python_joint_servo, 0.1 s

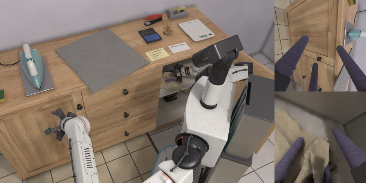R joints 119 131 32 88 -7 -34 -15, 370 -679 468, 89 10 -45, 44 7 89, 81. L joints 80 62 105 117 44 61 110, 699 182 815, 72 -34 -61, 55 -26 79, 81. Torso joints 483. Camera 101 748 1855, 22 -63 -74, -94 -35 2
right.servo_j([2.083, 2.280, 0.554, 1.527, -0.117, -0.600, -0.261])
right.gripper.move(0.081)
left.servo_j([1.396, 1.091, 1.833, 2.035, 0.766, 1.068, 1.915])
left.gripper.move(0.081)
torso.move(0.483)

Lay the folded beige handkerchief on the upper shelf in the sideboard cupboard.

right.servo_j([2.088, 2.275, 0.548, 1.519, -0.119, -0.581, -0.262])
right.gripper.move(0.090)
left.servo_j([1.398, 1.088, 1.833, 2.033, 0.766, 1.071, 1.914])
